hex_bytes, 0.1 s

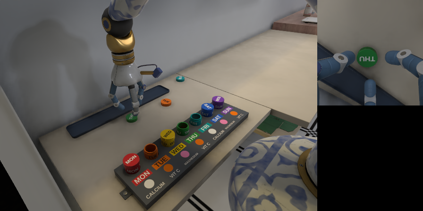R -102 339 507, 1 100 0, -59 1 -81, 48, tips 0 -32 146, 27 16 147, -27 16 146. Base. Camera 395, -3 56 83, 100 5 0

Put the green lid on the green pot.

7FB7FA80F7FE8077CDAA4800800800800800800800800800800800800
